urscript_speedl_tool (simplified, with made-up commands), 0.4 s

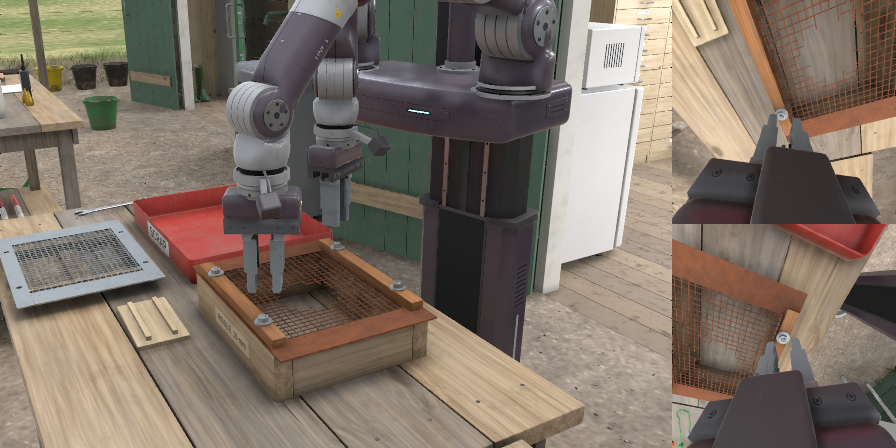R -2 390 1106, 0 100 -1, 50 1 87, 21. L -94 388 848, -1 100 -1, 100 1 0, 21. Base. Camera 532, 0 34 94, 100 0 0

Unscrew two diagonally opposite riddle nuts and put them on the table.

right: speedl(in_tool([-0.009, -0.005, 0.071, 0.00, 0.00, 0.00]), a=5)
right: rq_move(198)
left: speedl(in_tool([-0.016, -0.005, 0.062, 0.00, 0.00, 0.02]), a=5)
left: rq_move(198)
set_base([0.000, 0.000, 0.000])
